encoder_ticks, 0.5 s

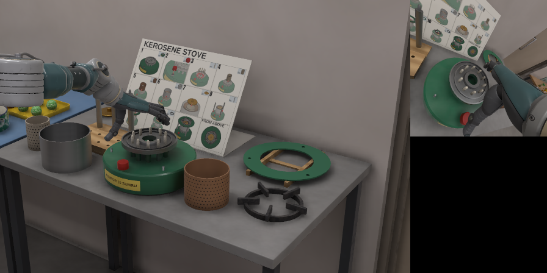R joints 37 103 -51 121 54 -47 63, 447 -435 145, 9 -3 -100, 93 -36 10, 96, tips 15 -35 108, 21 128 108, 4 128 110, -13 128 107, -30 122 87. Torso joints 619. Base. Camera -745 -1508 840, 75 53 -40, 58 -81 1
2474,3219,1471,3427,2659,1514,2767,96,15,-35,108,21,128,108,4,128,110,-13,128,107,-30,122,87,619,0,0,2048

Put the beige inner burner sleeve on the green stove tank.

2477,3186,1535,3505,2711,1474,2663,96,15,-20,118,21,105,124,4,104,125,-13,105,121,-28,102,104,619,0,0,2048
